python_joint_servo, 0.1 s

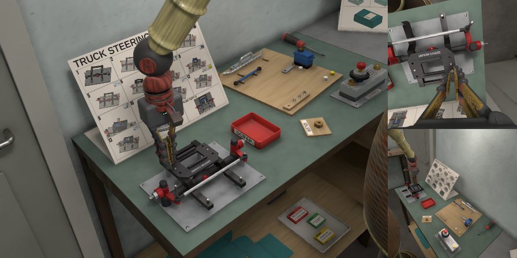R joints -44 38 34 73 0 35 47, 489 447 958, 0 0 -100, 4 100 0, 8. Torso joints 415. Base. Camera -200 773 1621, 68 -40 -61, -55 -83 -7
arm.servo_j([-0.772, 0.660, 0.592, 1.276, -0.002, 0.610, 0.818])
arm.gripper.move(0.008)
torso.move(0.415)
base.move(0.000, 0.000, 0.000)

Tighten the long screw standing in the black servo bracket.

arm.servo_j([-0.771, 0.661, 0.591, 1.275, -0.001, 0.614, 0.962])
arm.gripper.move(0.013)
